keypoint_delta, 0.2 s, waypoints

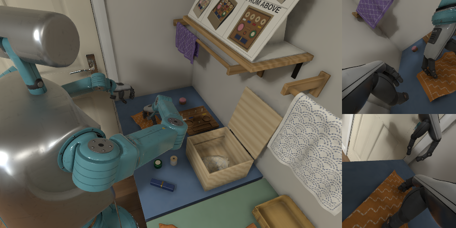R -104 792 825, -1 100 1, -61 -1 79, 94, tips 15 -8 124, 22 98 125, 5 103 125. L -228 702 906, 12 98 13, -65 18 -74, 29, tips 15 -25 124, 21 -69 125, 4 -69 125. Base. Camera 807, 1 67 75, 100 -2 0

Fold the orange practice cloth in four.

R500501500504501496498501503t501497499i500503500m500503500 L500500500497501497503499504t500500500i500500500m500500500 B500500500
